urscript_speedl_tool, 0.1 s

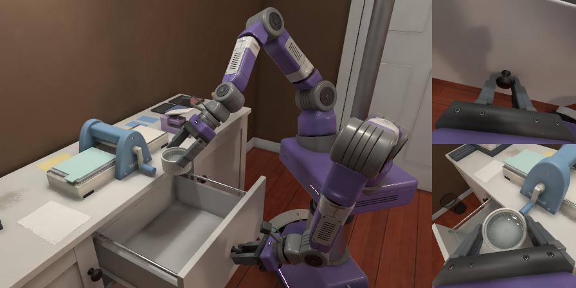R -114 459 810, -68 67 -30, -40 0 92, 88. L 67 697 658, -77 50 39, 45 -1 89, 35. Camera 1352, 0 47 89, 100 0 0

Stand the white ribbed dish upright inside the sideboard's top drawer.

speedl(in_tool([0.019, -0.164, 0.138, 0.32, 0.00, -0.24]), a=5) # right
rq_move(43) # right
speedl(in_tool([0.000, 0.000, 0.000, 0.00, 0.00, 0.00]), a=5) # left
rq_move(255) # left
